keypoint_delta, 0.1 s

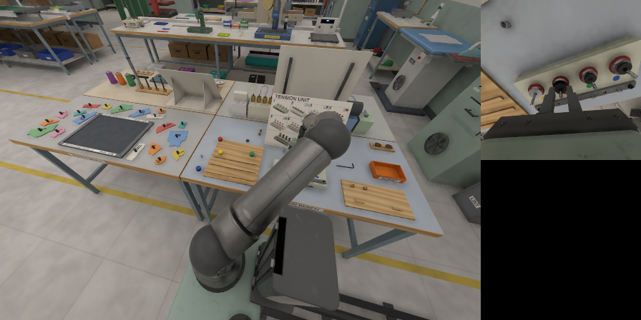R 283 662 538, -12 97 -22, 87 0 -49, 22. Base. Camera 736, 0 77 64, 100 0 0

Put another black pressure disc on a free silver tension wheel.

R500504500487500507513500493
